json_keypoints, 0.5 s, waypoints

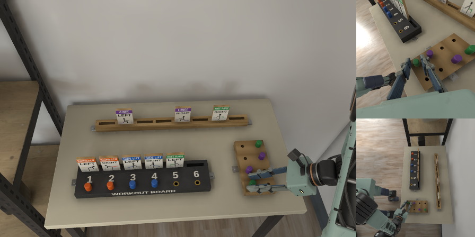R 396 -28 878, 25 67 -70, 94 -35 0, 32. Base. Camera 8 281 1757, 60 -8 -80, -8 -100 3
{"arm": {"points": [366.2, -108.6, 962.0, 372.0, -18.8, 878.5, 420.5, -37.1, 878.3]}, "base": [0.0, 0.0, 0.000]}

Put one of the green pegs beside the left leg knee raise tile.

{"arm": {"points": [366.8, -108.0, 961.3, 386.7, -24.2, 877.2, 406.3, -31.5, 877.1]}, "base": [0.0, 0.3, 0.000]}
